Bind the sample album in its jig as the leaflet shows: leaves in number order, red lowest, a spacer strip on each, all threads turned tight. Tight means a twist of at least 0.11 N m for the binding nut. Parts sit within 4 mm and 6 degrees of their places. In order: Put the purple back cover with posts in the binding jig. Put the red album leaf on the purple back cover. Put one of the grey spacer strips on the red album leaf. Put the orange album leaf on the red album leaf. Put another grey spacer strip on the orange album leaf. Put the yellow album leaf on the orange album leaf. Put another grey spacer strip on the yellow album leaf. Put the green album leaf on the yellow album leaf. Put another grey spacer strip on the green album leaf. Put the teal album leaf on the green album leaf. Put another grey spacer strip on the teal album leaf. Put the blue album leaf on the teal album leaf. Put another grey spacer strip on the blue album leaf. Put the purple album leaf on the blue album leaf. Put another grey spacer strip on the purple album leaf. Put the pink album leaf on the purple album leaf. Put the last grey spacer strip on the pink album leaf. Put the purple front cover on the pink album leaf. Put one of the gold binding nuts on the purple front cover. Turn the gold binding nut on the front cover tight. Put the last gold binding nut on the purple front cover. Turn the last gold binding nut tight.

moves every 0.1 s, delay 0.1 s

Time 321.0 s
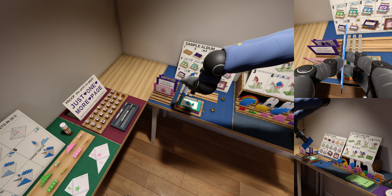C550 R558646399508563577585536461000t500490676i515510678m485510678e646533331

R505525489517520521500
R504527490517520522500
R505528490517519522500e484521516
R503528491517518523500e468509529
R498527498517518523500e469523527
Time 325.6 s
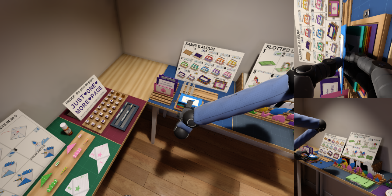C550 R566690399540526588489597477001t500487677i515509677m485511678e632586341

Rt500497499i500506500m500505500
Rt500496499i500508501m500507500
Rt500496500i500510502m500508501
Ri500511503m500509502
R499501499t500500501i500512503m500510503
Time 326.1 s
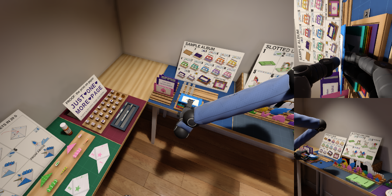C550 R566689399540526588489597476007t500482676i515511676m485512676e632585341

R498501497i500513503m500510503
R496502493i500514503m500511503
R495502489i500514504m500510503
R493498485m500506502
R491493482
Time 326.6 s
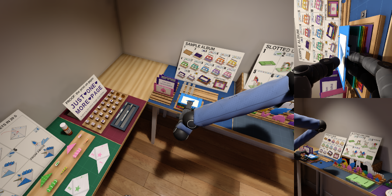C550 R564690394540526588489596476018t500482677i515523679m485522679e632588340

R491481483498500501500i500503501m500496499
R494469486496500502500i500495499m500494499e526494481
R496465492496500502500i500492498e527491480
R498468497497499501500i500492498m500497499
R498470499497499501500
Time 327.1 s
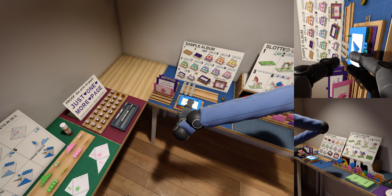C550 R561676389539533586486594470014t500482677i515519679m485518679e644588330

R498472499498500501500
R499482498
hold
hold
hold
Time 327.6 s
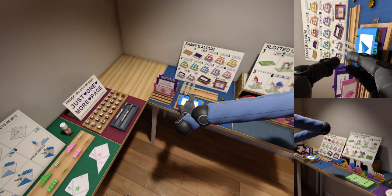C550 R561669389539536585485593468012t500482677i515517678m485517678e649588325

Rt500499500
R499498499t500489504i500510504m500510504
Rt500470507i500534507m500534507
Rt500443503i500550504m500550504
Rt500440496i500554498m500555498
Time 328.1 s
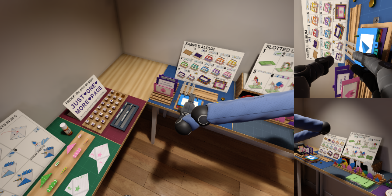C550 R561669389539535585485594468074t500451684i515548685m485547685e649588325

Rt500457493i500543493m500543493
Rt500480495
Rt500493497
hold
R499498500500500501500t500504499i500497499m500497499
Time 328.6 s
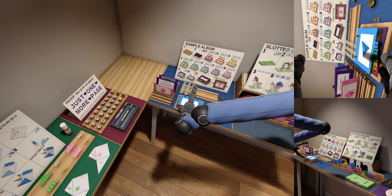C550 R561669389539535585485594468152t500408677i515590678m485590678e649588325

R501497502500499504500t500512500i500489500m500488500
R504496504500499508500t500512500i500489500m500488500
R506496508500499513500t500510500i500489500m500489500
R508495511499500517500t500507500i500490500m500489500
R510494513499500518500t500506500i500490500m500489500e513459495
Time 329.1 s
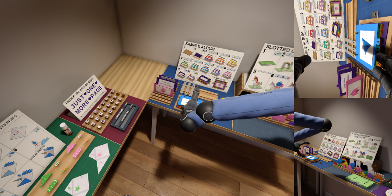C550 R564667393531541586468589468127t500424677i515574679m485573678e654578322

R513496516497501521500t500506500i500490500m500489500e513455494
R517497524494504525500t500506500i500490500m500489500e522463480
R518501526492507525500t500507500i500490500m500489500e528491468
R516504524491508521500t500508500i500489500m500489500e520510474
R513504523491508517500t500509500i500489500m500489500e511509485
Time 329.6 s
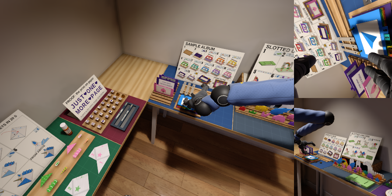C550 R572669405517559579431565467100t500434677i515558679m485556678e663567314

R513506525489510517500t500509500i500489500m500488496e503503494
R514510530486514518500t500509500i500489495m500488491e495499506
R514513534483518517500t500509499i500488489m500488484
R513515534481520515500t500509500i500487483m500489486
R511517533480521514500t500510494i500489487m500490491
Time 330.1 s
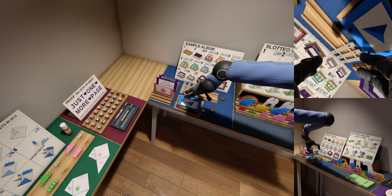C550 R581676421513582556407530478066t500448677i515538667m485535663e658568319

R509518533480523513500t500512488i500490493m500490497e467503535
R506517532480525512500t500512484i500490498m500494499e460499540
R503516531481525511500t500512488i500494499m500495500e456503540
R501516529482525510500t500509493i500495499m500497500
R499515526483525509500t500507498
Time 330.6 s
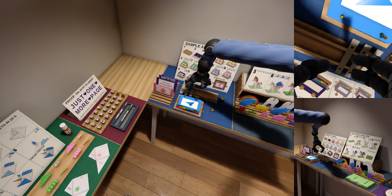C550 R585688437507598517402504518035t500468659i515525660m485525660e638570339

R497513522485522508500t500505500i500498500e451508533
R497508515490516505500t500504500m500499500e461497525
R498502508495509502500t500504500e475494515
Rt500505498i500499499m500498499
R499498499500501500500t500500499i500499500m500499500
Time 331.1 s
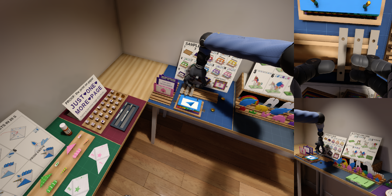C550 R584692444500600499409500542026t500475658i515523660m485523660e623570349

Rt500500501i500500501m500500501
Rt500499501i500501500m500501500
hold
hold
R500503499
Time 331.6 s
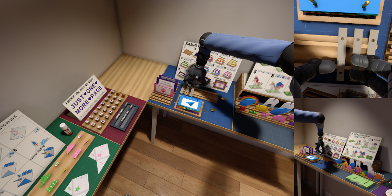C550 R584692444500600499410500543027t500475659i515524660m485524660e622570349

R500510498
R500514498
R500514498
R499512499
R499511499
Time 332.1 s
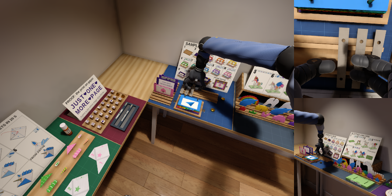C550 R584700444500600499410500543027t500475659i515524660m485524660e621575350

R499507499
R500503499
R500502498i500500501m500500501
R500501498
Ri500500502m500501502
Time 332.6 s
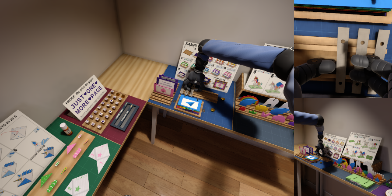C550 R584702444500600500410500543026t500475658i515523659m485523659e621576350

Rt500505500i500496501m500496501
hold
Rt500505500i500496501m500496501
Rt500503500i500496501m500496501
Rt500503500i500496501m500496501
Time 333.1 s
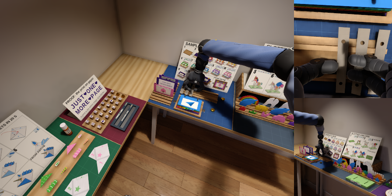C550 R584702444499600500410500543015t500480659i515518659m485518659e621576350

Rt500503500i500496501m500496501
Rt500499500i500501501m500501501
Rt500501499i500500499m500500499
Rt500503498i500498499m500498499
hold
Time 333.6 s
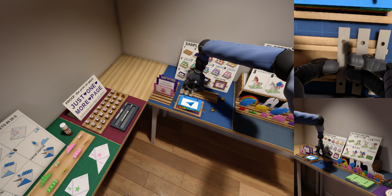C550 R584702444500600500410500543012t500481658i515516659m485516659e621576350

hold
hold
hold
hold
hold
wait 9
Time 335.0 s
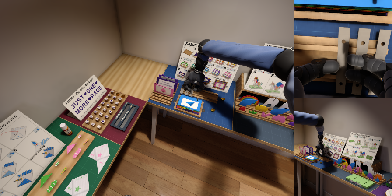C550 R584702444500600500410500543012t500481658i515516659m485516659e621576350

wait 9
R499498499
R499496499
R500490499500498500500
R500482498500495500500
R500474497500489500500
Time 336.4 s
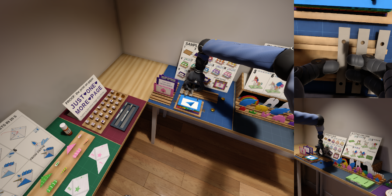C550 R584700444500600499409500541012t500481658i515516660m485516660e622574349

R499470494500481500500
R497469490500473500500e506475500
R495470484500467500500
R491474480500466500500
R489480476500467500500
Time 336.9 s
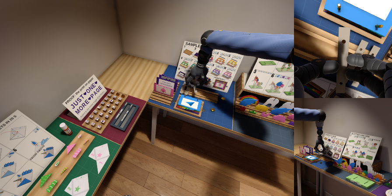C550 R583684439500600501400500495012t500481658i515516660m485516660e629560346

R487486472500466500500
R485491469500464500500
R485500467500464500500e510489493
R486508467500465500500
R490513471499468500500
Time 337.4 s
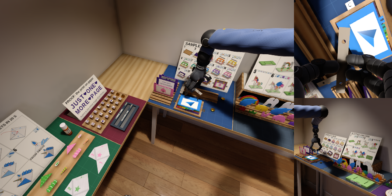C550 R575681423500600502425501433012t500481658i515516660m485516660e636553341

R493517476498472500500
R495515483498480500500
R496510490499488500500
R498504495500494500500
hold
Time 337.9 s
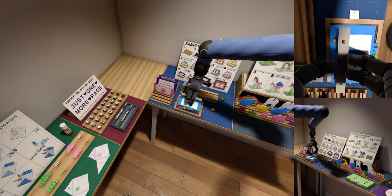C550 R573689413500600500457500410012t500481658i515516660m485516660e637554340

hold
Rt500502500i500497499m500497499
R500498500
R501499504
R503500508499500499500t500503499i500497499
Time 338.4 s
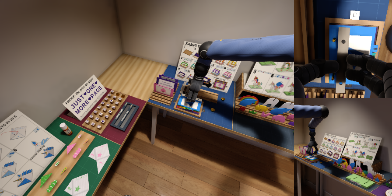C550 R573689414500600500458500409011t500481659i515515660m485515659e637555341

R503501510
R503501509t500504498e493502505
R502501505m500499500e497500504
R500500501t500502500i500498501m500498501
R499500499t500504501i500497501m500497501
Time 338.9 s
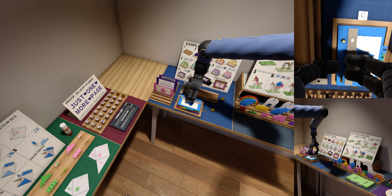C550 R575690418500600499458500409005t500485657i515512659m485513659e634554342

R499501499i500496501m500496501
R499503499t500504500i500496500m500496500
R499503499t500499500i500499500m500500501
Rt500501499i500499499m500499499
Rt500503499i500498499m500498499
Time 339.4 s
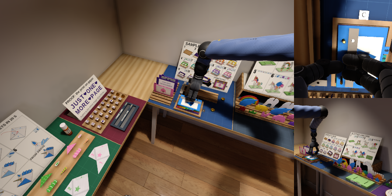C550 R575692418501600499458500409000t500489658i515508660m485509660e634555343

Rt500503499
R499498498t500500499i500500499m500500499
R498499497t500493501i500507501m500507501
R497500495t500486501i500514501m500514501
R497500495t500486502i500515501m500515501
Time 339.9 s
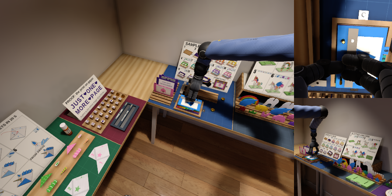C550 R574692417501600499458500409001t500487658i515511659m485511659e634555342

R497499495
R497499494t500496500
R497500494
R498500495
R498499495
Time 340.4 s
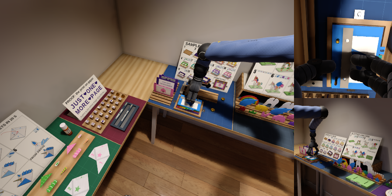C550 R573693415501600500458500409026t500475659i515523660m485524660e635556342

R497499495501500501500
R498502496
R499506497
R499508499
R499506499
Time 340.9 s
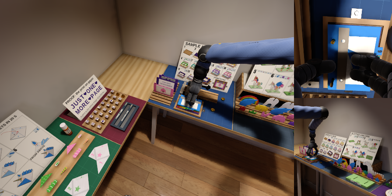C550 R573695414500600500458500409026t500475659i515523660m485524660e636558341

R499503499
hold
Rt500505500i500497501m500496501
Rt500506500i500496501
Ri500496501m500496501
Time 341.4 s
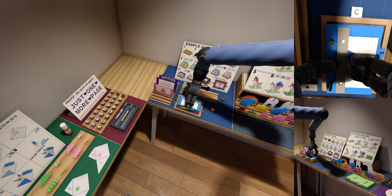C550 R573696414500600500458500409022t500477659i515522660m485522660e636558342

Rt500503500i500495500m500495500
Rt500502500i500495500m500495500
Rt500503500i500495500m500495500
Rt500498500i500501501m500496501
Rt500500499i500500501m500501500
